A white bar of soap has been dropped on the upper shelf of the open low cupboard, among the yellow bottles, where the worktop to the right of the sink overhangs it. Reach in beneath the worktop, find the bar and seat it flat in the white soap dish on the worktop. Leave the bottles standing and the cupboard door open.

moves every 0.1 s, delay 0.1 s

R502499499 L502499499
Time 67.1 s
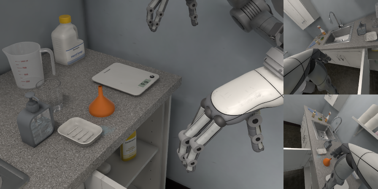C534 R524574451500600500403500478103t509490633i525612635m507613635r489613631e593582500 L533585340500600500598500522104t509510633i525388635m506387635r489387631e569540259

R499503497498499500500
R494509493496498501500
R489519488493497502500
R485528483490497503500
R484536478489497503500
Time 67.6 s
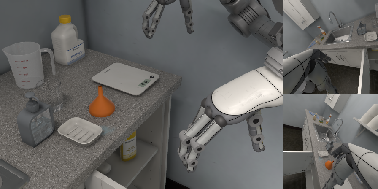C534 R520580447499600493403497475103t509490633i525612635m507613635r489613631e592586500 L533585340500600500598500522104t509510633i525388635m506387635r489387631e569540259

R485542475489498503500
R489546474490500503500
R493548473492502503500
R497549474495504502500
R500550476497506502500
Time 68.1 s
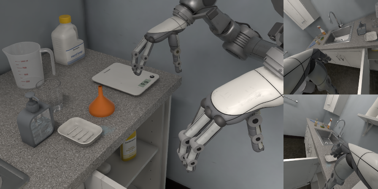C534 R513604433494597476404488476103t509490633i525612635m507613635r489613631e590608498 L533585340500600500598500522104t509510633i525388635m506387635r489387631e569540259

R502551478499508501500
R505552480500510500500e508529495
R507552484501511499500e508526494
R508553487503512499500e508523495
R509553491504514498500e506520494
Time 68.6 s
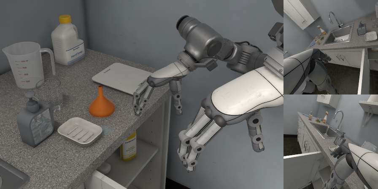C534 R514632423490597477401488492103t509490633i525612635m507613635r489613631e595624496 L533585340500600500598500522104t509510633i525388635m506387635r489387631e569540259

R509554495505516497500e504521494
R508553501505516497500e504520492
R507552506506517496500e504523491
R506551511506518495500e503524489
R504549515505518495500e505523489
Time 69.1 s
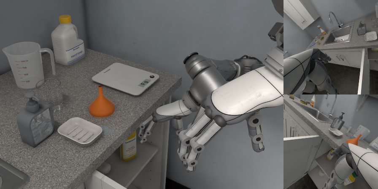C534 R518661424491599489402493521103t509490633i525612635m507613635r489613631e598635492 L533585340500600500598500522104t509510633i525388635m506387635r489387631e569540259

R502547520505517495500e507520491
R500545525504517495500e508518492
R499539525503515495500e507515493
R498530522502512496500e505511494
R498520517502508498500e503506496 L501499499
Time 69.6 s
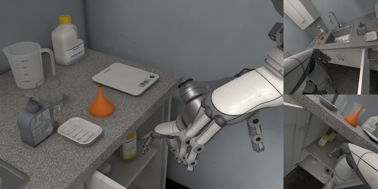C534 R518684436498600496413500548103t509490633i525612635m507613635r489613631e602645488 L533585340500600500598500522104t509510633i525388635m506387635r489387631e569540259

R499512511502505499500e501504498
R500505506501503499500e499502498
hold
hold
hold
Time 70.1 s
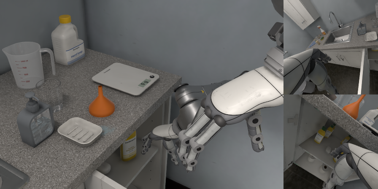C534 R517689440500600498416501555103t509490633i525612635m507613635r489613631e603647487 L533585340500600500598500522104t509510633i525388635m506387635r489387631e569540259

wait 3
R501497499
hold
R501498499
hold
hold
L501500499
R501503499e500505500 L502504499e499506500
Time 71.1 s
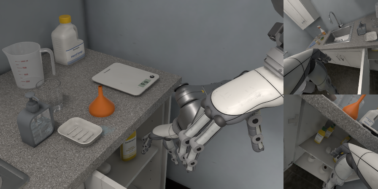C534 R517689440500600498416501555103t509490633i525612635m507613635r489613631e603647487 L533585340500600500598500522104t509510633i525388635m506387635r489387631e569540259

R501510499e500512500 L502510499e499512501
R501517500e500519500 L501517499e499519501
R501523500e500522499 L501523499e499523500
R501526499e501523499 L501526499e498525500
R501522499e500522499 L502522499e499522500
